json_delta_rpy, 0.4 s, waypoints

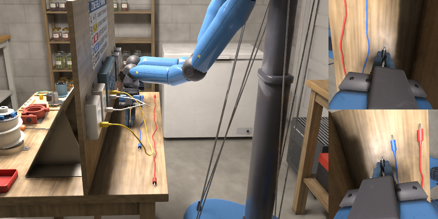R 493 -331 16, 0 -36 -93, -100 -1 0, 11. L 499 8 16, 3 36 -93, 100 -9 0, 13. Base. Camera 385 1402 601, -2 -94 -35, -100 2 1

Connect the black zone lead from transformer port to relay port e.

{"right": {"position": {"x": -0.1, "y": 3.4, "z": 9.7}, "rotation": {"roll": 0.4, "pitch": 0.3, "yaw": 1.0}, "grip": 0.00}, "left": {"position": {"x": -1.4, "y": 0.0, "z": 11.7}, "rotation": {"roll": 0.0, "pitch": 0.0, "yaw": -1.0}, "grip": 0.00}}
